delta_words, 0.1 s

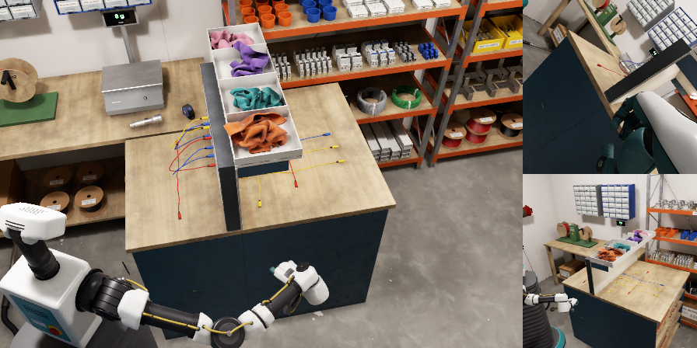R 26 1552 921, -9 93 36, -70 -32 64, 8, tips 18 31 106, 18 63 107, 7 43 74, -10 40 66, -21 39 59. Base. Camera 1691, -2 73 68, 100 3 0

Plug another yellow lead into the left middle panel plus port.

R right 0 close 1t500500500i500500500m500500500r500500500l500500500 B508454541
